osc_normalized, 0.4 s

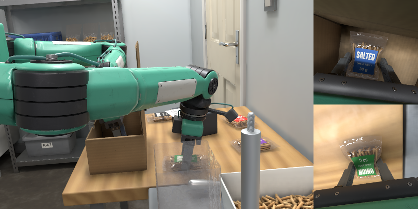R 662 -104 797, -18 7 -98, -10 -99 -5, 50. L 489 39 803, 16 7 -98, 2 -100 -6, 68. Base. Camera 596 -817 1146, 0 96 -26, 100 -2 -7

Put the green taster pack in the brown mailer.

[0.001, -0.003, 0.151, 0.000, 0.000, 0.000, 0.09, 0.007, -0.002, 0.146, 0.000, 0.000, 0.000, -0.24, 0.000, 0.000, 0.000]
